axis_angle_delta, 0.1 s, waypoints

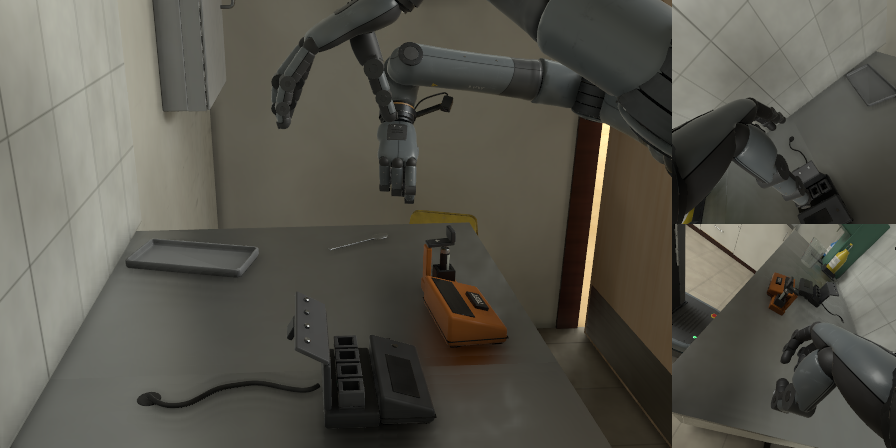R 461 -482 71, 0 0 -100, 18 98 0, 11, tips 17 27 108, 26 65 109, 6 44 75, -13 40 66. L 596 -92 312, 0 0 -100, -100 0 0, 96, tips 17 13 122, 29 -106 123, 6 -107 125, -18 -107 121. Camera 634 720 481, -4 -94 -35, -100 5 -1

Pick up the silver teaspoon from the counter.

right position: 2.1 0.0 -1.0; rotation: -0.04 -0.02 1.00 12.5; gripper: 1.2; thumb: 0.0 0.0 0.0; index: 0.0 0.1 0.0; middle: 0.0 0.0 0.0; ring: 0.0 0.0 0.0
left position: 0.1 0.1 0.0; rotation: -0.26 0.57 0.78 0.1
